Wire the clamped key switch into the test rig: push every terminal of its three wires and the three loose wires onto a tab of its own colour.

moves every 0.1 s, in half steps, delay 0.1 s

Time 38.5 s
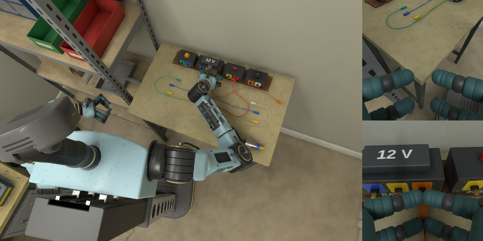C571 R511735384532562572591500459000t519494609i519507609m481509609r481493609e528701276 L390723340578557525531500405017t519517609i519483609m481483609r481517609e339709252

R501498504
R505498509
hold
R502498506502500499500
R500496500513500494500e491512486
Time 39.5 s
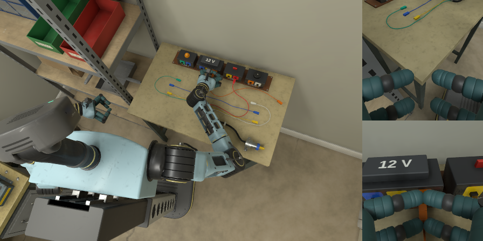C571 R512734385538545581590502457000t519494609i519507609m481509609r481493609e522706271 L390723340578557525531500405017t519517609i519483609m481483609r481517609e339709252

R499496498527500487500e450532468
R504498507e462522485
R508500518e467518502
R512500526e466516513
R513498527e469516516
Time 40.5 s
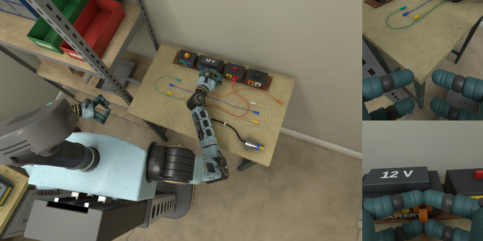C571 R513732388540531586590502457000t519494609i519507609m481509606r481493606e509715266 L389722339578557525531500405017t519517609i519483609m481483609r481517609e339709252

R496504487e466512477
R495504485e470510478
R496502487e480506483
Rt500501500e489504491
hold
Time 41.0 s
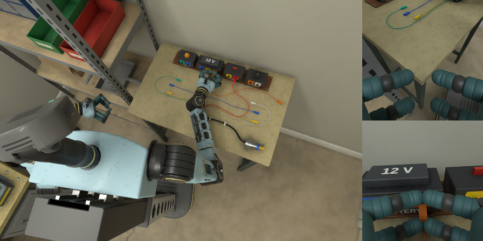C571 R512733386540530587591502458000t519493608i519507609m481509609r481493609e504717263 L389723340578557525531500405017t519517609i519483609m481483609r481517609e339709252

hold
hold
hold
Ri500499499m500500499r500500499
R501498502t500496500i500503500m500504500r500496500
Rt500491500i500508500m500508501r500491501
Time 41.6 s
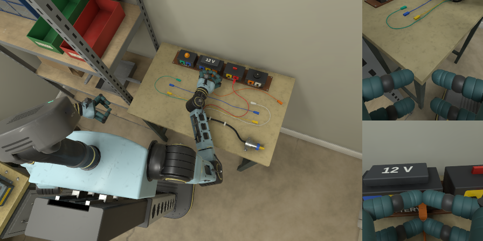C571 R512733385540530587590502457000t519493609i519507609m481508608r481493608e503717262 L389723340578557525531500405017t519517609i519483609m481483609r481517609e339709252

R499498498498500501500t500490500i500510500m500509501r500490501
R500494492494500502500
R496488487485498505500
R491478480473490508500
R483470472462482512500
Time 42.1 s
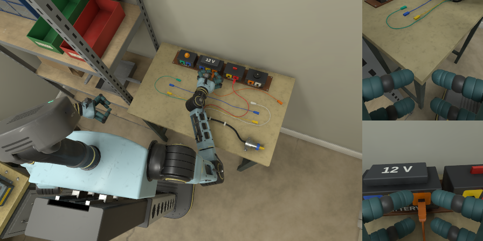C571 R512732385539535585591501458017t519483609i519517609m481517609r481483609e504716263 L389723340578557525531500405017t519517609i519483609m481483609r481517609e339709252

R471468469456468512500
R459470469457456511500e590450514
R442480476466442506500
R428488485475434501500
R420496492485428498500
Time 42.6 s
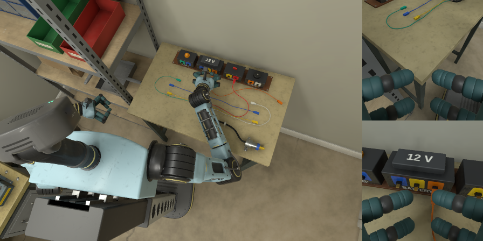C571 R504727379514559580599499483018t519483609i519517609m481517609r481483609e519709264 L390723340578557525531500405017t519517609i519483609m481483609r481517609e339709252

R415498497489426499500
R414500500493426498500
R412500500494426500500
R412500500494424500500
R413500502494424500500
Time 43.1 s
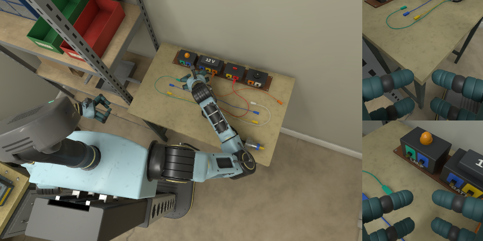C571 R485728379476565572594497534018t519483609i519517609m481517609r481483609e530700269 L390722340578557525531500405017t519517609i519483609m481483609r481517609e339709252

R413500502495424497500
R413500502495426497500
R415506502495428497500
R419514502494430500500
R429526501496438499500
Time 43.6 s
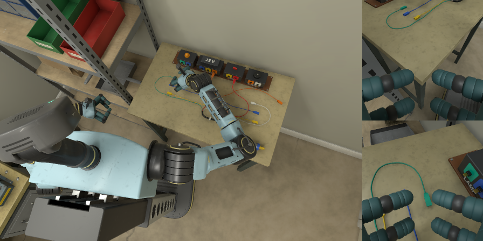C571 R467729379446568549565498576018t519483609i519517609m481517609r481483609e531696282 L390723340578557525531500405017t519517609i519483609m481483609r481517609e339709252

R441534500496448499500
R457534497497462499500
R472526496498474501500
R484516497500484500500
hold
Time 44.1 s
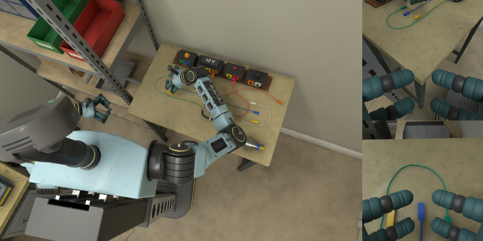C571 R457735379433569527538500592018t519483609i519517609m481517609r481483609e524698293 L389723340578557525531500405017t519517609i519483609m481483609r481517609e339709252

hold
R499500498500500500500
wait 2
R499508498499504496500
R499516496498506492500
R496530495495508491500
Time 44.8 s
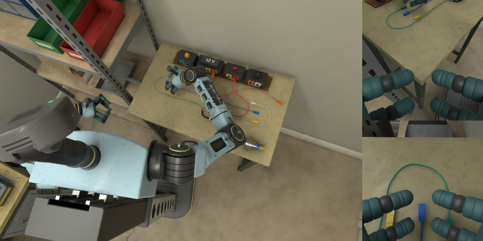C571 R456736379434570526537500593018t519483609i519517609m481517609r481483609e523698294 L390723340578557525531500405017t519517609i519483609m481483609r481517609e339709252

R496536495494510489500
R497534497
R499526498
hold
hold
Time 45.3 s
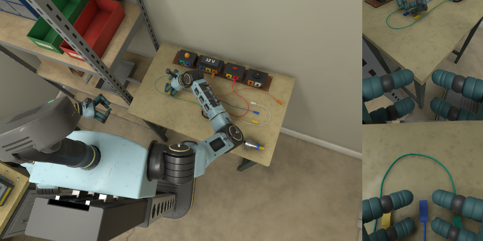C571 R456743378439574527541500591018t519483609i519517609m481517609r481483609e522700294 L389723340578557525531500405017t519517609i519483609m481483609r481517609e339709252

hold
Rt500505500i500495500m500495500r500505500
hold
hold
Rt500505500i500495500m500495500r500505500
Rt500505500i500495500m500496500r500504500
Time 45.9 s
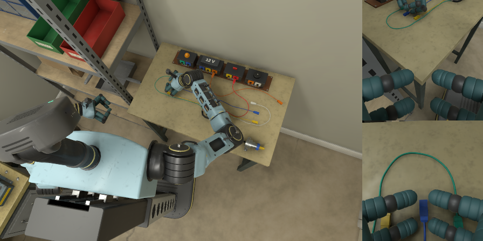C571 R456743378439574528541500591009t519487609i519513609m481513609r481487609e522700294 L389723340578557525531500405017t519517609i519483609m481483609r481517609e339709252

Rt500505500i500495500m500496500r500504500
Rt500505500i500495500m500496500r500504500
Rt500504500i500495500m500496501r500504501
Rm500496501r500504501
Rt500500499i500499499m500499500r500501500
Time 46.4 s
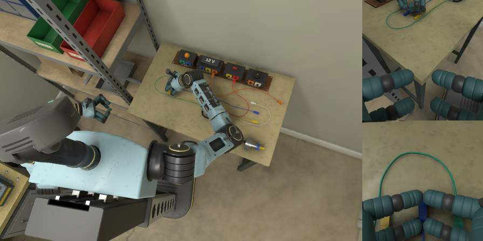C571 R456743378439574528541500591000t519494609i519507609m481508609r481492609e522700294 L389723340578557525531500405017t519517609i519483609m481483609r481517609e339709252

R500502500t500501498i500498497m500498498r500502498
hold
Ri500498498
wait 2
Rr500502499
R500500500
R502494499
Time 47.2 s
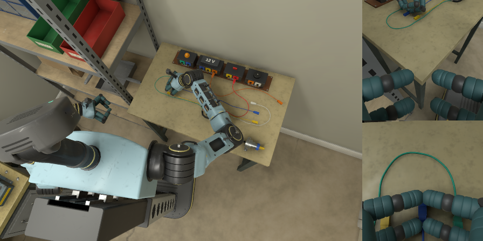C571 R456743378439574527542500591000t519494608i519507609m481508609r481492609e522700294 L389723340578557525531500405017t519517609i519483609m481483609r481517609e339709252

R504486499502504499500
R512470498502516499500
R522458495500530500500
R530456497500550500500
R534464502500564500500
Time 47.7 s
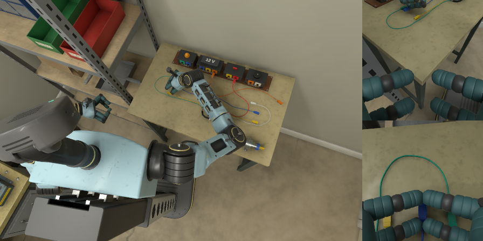C571 R458739379443575534551500586000t519494608i519507609m481508609r481492609e524699292 L389723340578557525531500405017t519517609i519483609m481483609r481517609e339709252

R530476509501574502500i500499499
R524486516501576502500t500501500
R519494519501578502500
R517496520502580499500
R517498522502582499500e444540503
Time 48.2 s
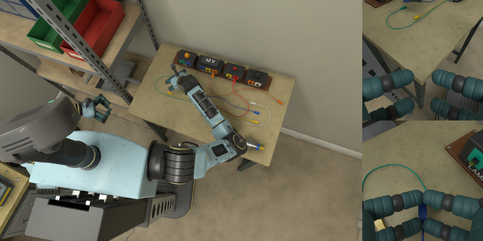C571 R465735382466575557587501550000t519494609i519507609m481508609r481492609e524701286 L390722340578557525531500405017t519517609i519483609m481483609r481517609e339709252

R517498522502582499500
R516498524502582499500
R516498524502580499500
R518500524499578498500
R522500524499574498500e425516540
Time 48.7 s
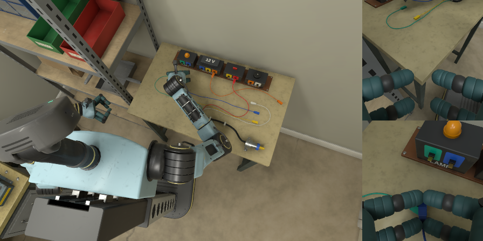C571 R469735387502574567600501496000t519494609i519507609m481508609r481492609e511709288 L389723340578557525531500405017t519517609i519483609m481483609r481517609e339709252

R529502526499560498500
R532504528499546498500t500501499i500498499
R529504526500528500500
R524502522500516500500
R517500520
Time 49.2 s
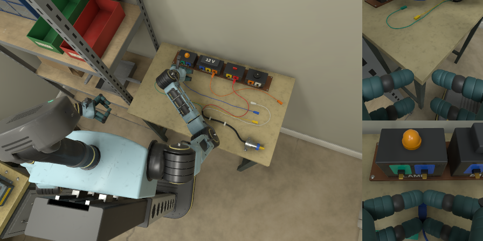C571 R476736393526575561592500461000t519494609i519507609m481508609r481492609e500711295 L389723340578557525531500405017t519517609i519483609m481483609r481517609e339709252

R512498519
R510498518
R507498517
hold
hold
